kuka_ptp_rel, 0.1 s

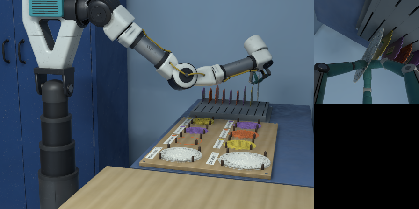R joints 17 43 46 62 -122 73 35, 581 -744 943, 79 -1 -61, 1 100 0, 0, tips 0 -6 200, 5 4 199, -4 4 199. Torso joints 385. Base. Camera -1578 -878 1300, 94 27 -22, 28 -96 0

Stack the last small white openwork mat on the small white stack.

PTP_REL {A1 -3.65, A2 -0.19, A3 2.54, A4 3.37, A5 1.44, A6 1.52, A7 -0.71}
GRIP(14.1)
